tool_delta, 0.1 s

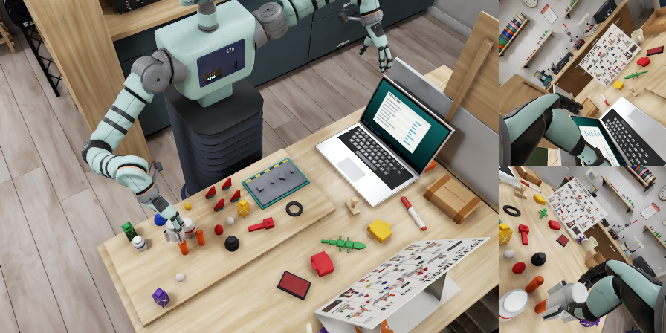R -243 1058 594, 2 100 -3, 75 -4 -66, 29, tips 13 19 104, 18 60 105, 4 60 105. L 365 849 1045, 0 100 0, -56 0 83, 81, tips 13 10 103, 18 -89 104, 3 -90 105. Base. Camera 1254, -2 80 60, 100 2 0

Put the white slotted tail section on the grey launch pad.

R563511486500502484485t503522494i499484496m500494498 L500500500 B500500500
